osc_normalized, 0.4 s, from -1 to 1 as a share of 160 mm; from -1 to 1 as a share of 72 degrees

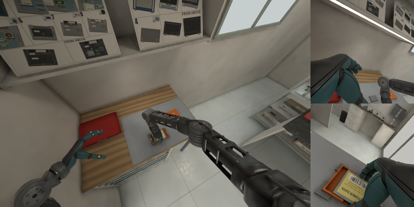R 480 -179 21, -1 -7 -100, -100 -1 1, 64, tips 20 6 125, 26 85 125, 8 85 125, -10 43 56. L 458 132 339, 0 -84 -54, -99 8 -13, 96, tips 15 12 123, 21 -106 124, 4 -106 125, -13 -107 122. Base. Camera 227 -33 833, 55 -25 -80, -42 -91 0

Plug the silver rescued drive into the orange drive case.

[0.003, -0.085, 0.007, 0.000, 0.000, 0.000, -0.01, 0.000, 0.000, 0.000, 0.000, 0.000, 0.000, 0.000, 0.000, 0.000, 0.000, 0.000, 0.000, 0.000, 0.000, 0.000, 0.000, 0.000, 0.000, -1.00, 0.000, 0.000, 0.000, 0.000, 0.000, 0.000, 0.000, 0.000, 0.000, 0.000, 0.000, 0.000, 0.000, 0.000, 0.001]
